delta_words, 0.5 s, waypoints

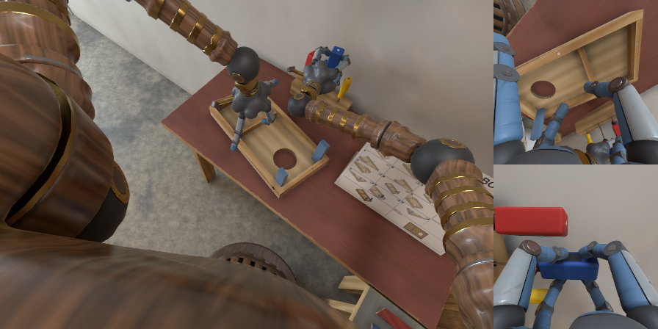R 331 634 762, 55 5 84, 62 -69 -36, 48, tips 0 -33 174, 28 -7 174, -10 34 176, -40 4 178. L 30 684 532, 14 97 20, -84 1 54, 50, tips 0 35 179, 142 0 161, 0 -35 179, -145 0 159. Base. Camera 875, 0 90 44, 100 0 0

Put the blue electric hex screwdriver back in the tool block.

R right 1 down 28 tipaway 0 close 15t500523487i475511484m509473487r533485483 L left 1 tipaway 0 close 1t500500500i504500496m500500500r498500499 B500500500
